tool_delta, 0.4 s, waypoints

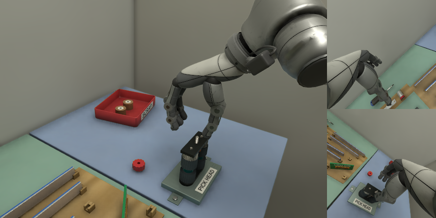R 65 246 394, 0 100 0, -85 0 52, 44, tips 14 21 134, 26 80 136, 6 80 135, -11 81 132. L -327 119 156, 0 100 0, 74 0 -68, 104, tips 9 10 133, 25 -112 135, 6 -113 135, -11 -113 131. Base. Camera 1220, 3 48 88, 100 -5 0

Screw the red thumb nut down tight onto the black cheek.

R529573517500500500501t500500500i499501499m500500500r500500500 L499499501
